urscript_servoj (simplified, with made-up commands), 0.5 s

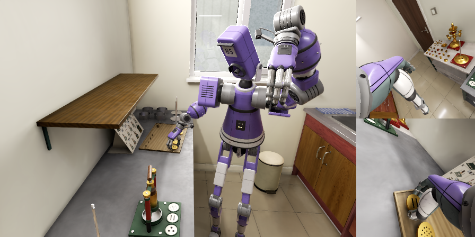R joints -54 -1 45 123 64 -28 -22, 30 -434 24, 1 -1 -100, 87 -50 2, 44, tips 15 17 124, 24 75 125, 7 76 125, -10 40 60. L joints 131 12 -42 54 48 -112 26, 586 121 620, 0 0 -100, -100 0 0, 96, tips 15 12 123, 21 -106 124, 4 -106 125, -13 -107 122. Torso joints 472. Base. Camera 1231 105 783, -85 -36 -38, -39 92 0
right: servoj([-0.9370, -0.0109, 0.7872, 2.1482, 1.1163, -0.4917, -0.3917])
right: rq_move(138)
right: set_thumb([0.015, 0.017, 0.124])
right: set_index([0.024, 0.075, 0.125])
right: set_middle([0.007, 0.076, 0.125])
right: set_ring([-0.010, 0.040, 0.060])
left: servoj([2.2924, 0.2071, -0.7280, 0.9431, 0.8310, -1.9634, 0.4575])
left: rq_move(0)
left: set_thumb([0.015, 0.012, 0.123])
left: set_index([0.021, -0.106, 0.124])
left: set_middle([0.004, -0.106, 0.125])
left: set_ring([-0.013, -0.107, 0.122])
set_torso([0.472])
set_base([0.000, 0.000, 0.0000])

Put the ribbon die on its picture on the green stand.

right: servoj([-0.9237, 0.0213, 0.8285, 2.2151, 1.0698, -0.5791, -0.2982])
right: rq_move(177)
right: set_thumb([0.016, 0.028, 0.122])
right: set_index([0.023, 0.070, 0.124])
right: set_middle([0.007, 0.069, 0.123])
right: set_ring([-0.010, 0.042, 0.057])
left: servoj([2.2927, 0.2060, -0.7286, 0.9408, 0.8305, -1.9622, 0.4569])
set_base([0.000, 0.000, -0.0002])
